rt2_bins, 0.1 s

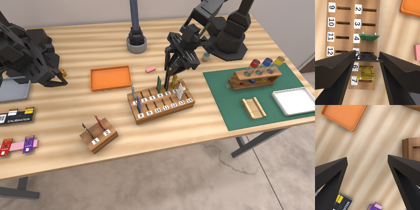R 325 -268 189, -16 27 -95, 85 53 0, 50. L 308 78 145, 6 -36 -93, -98 -17 0, 29. Camera 699 -71 588, -50 15 -85, 20 98 6

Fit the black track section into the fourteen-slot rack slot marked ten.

0 128 128 128 128 128 128 61 133 128 136 126 129 125 181
